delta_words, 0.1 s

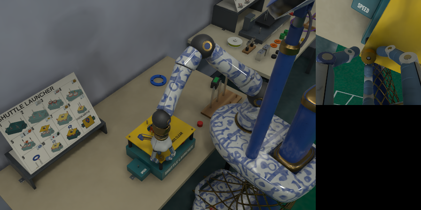R 15 1119 809, 1 100 1, 68 -1 74, 37, tips 0 -27 147, 23 13 147, -23 14 146. Base. Camera 2022, 0 70 71, 100 0 0

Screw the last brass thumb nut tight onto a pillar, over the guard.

R right 0 cw 1 close 3t500503500i497499500m502499500
